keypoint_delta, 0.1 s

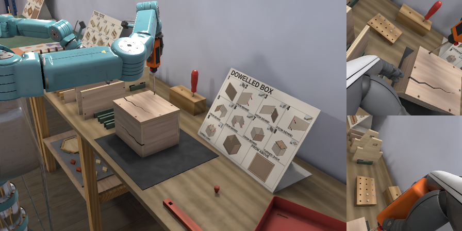R -68 429 1256, -2 100 5, 29 -4 96, 33, tips 27 22 124, 19 72 125, 3 68 124. L -265 484 1211, 54 44 -72, -35 -66 -66, 96, tips 15 12 123, 21 -106 124, 4 -106 125. Base. Camera 739, 1 48 88, 100 -1 0

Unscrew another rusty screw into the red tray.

R503522501504498510496501481t493536487i501475492m501492498 L502501502502503503499498496t500500501i500500500m500499500
